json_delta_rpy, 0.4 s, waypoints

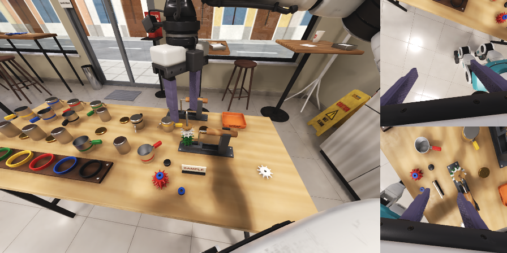R 438 -108 1095, -1 1 -100, 48 -88 -1, 66. L 255 359 1240, 0 0 -100, 0 -100 0, 128. Base. Head -19 42. Camera 149 -27 1309, 70 -24 -67, -32 -95 0

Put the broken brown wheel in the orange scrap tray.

{"right": {"position": {"x": 51.5, "y": -22.3, "z": -8.1}, "rotation": {"roll": -0.2, "pitch": -0.5, "yaw": 0.0}, "grip": 0.54}, "left": {"position": {"x": 0.1, "y": 0.3, "z": 0.0}, "rotation": {"roll": 0.0, "pitch": 0.1, "yaw": 0.0}}, "head": {"pan": 0.1, "tilt": 0.0}}
